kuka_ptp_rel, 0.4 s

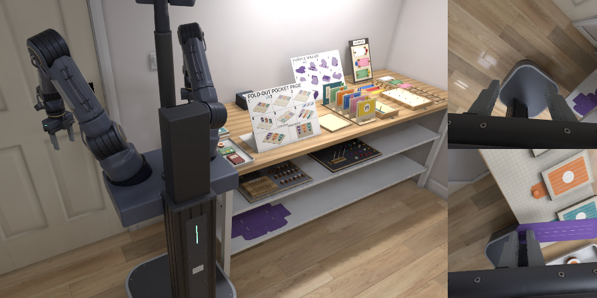R joints -16 42 -42 95 11 46 -1, 481 -318 136, -1 0 -100, -38 -92 0, 11. L joints -12 8 -31 122 -21 46 28, 332 325 201, 0 0 -100, 54 -84 0, 65. Torso joints 572. Base. Camera -1031 369 945, 73 -43 -53, -49 -87 2

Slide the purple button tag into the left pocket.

R: PTP_REL {A1 4.03, A2 13.87, A3 7.33, A4 -14.24, A5 0.23, A6 0.31, A7 -9.69}
R: GRIP(7.7)
L: PTP_REL {A1 -0.04, A2 -0.15, A3 0.00, A4 0.03, A5 -0.06, A6 0.09, A7 0.03}
